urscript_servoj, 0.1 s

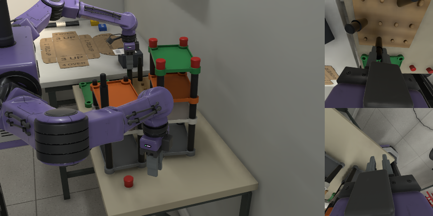R joints 141 71 32 127 71 89 -120, 401 -300 151, 0 0 -100, -64 -77 0, 22. L joints 117 62 41 72 -45 -85 15, 539 512 120, 0 0 -100, -19 -98 0, 17. Torso joints 709. Base. Camera 137 -1114 821, 29 83 -49, 95 -32 1
servoj([2.4632, 1.2447, 0.5635, 2.2108, 1.2330, 1.5614, -2.0881]) # right
rq_move(196) # right
servoj([2.0498, 1.0766, 0.7128, 1.2560, -0.7809, -1.4777, 0.2632]) # left
rq_move(209) # left
set_torso([0.709])
set_base([0.000, 0.000, 0.0000])

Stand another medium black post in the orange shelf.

servoj([2.4639, 1.2457, 0.5629, 2.2113, 1.2322, 1.5618, -2.0884]) # right
servoj([2.0795, 1.0808, 0.7104, 1.2621, -0.7708, -1.5094, 0.2772]) # left
rq_move(255) # left
set_base([0.000, 0.000, 0.0002])
